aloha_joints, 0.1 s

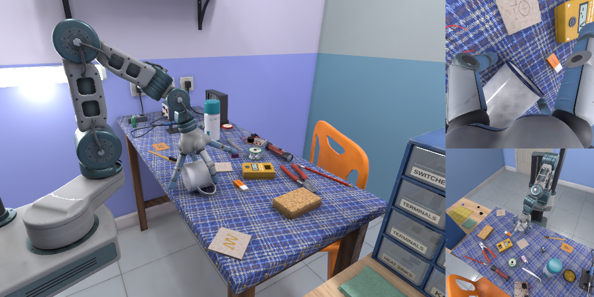R joints -32 44 -8 140 12 32 84, 485 -40 922, 22 -23 -95, -27 -95 17, 116, tips 0 -68 157, 124 0 138, 0 67 158, -124 0 138. Torso joints 554. Camera -5 -636 1348, 63 66 -40, 73 -69 1
[-0.550, 0.763, -0.145, 2.437, 0.217, 0.567, 1.467, 0.73, 0.000, -0.068, 0.157, 0.124, 0.000, 0.138, 0.000, 0.067, 0.158, -0.124, 0.000, 0.138, 0.554]

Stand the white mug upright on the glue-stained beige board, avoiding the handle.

[-0.550, 0.763, -0.145, 2.437, 0.217, 0.567, 1.467, 0.66, 0.000, -0.062, 0.157, 0.124, 0.000, 0.138, 0.000, 0.063, 0.158, -0.124, 0.000, 0.138, 0.554]
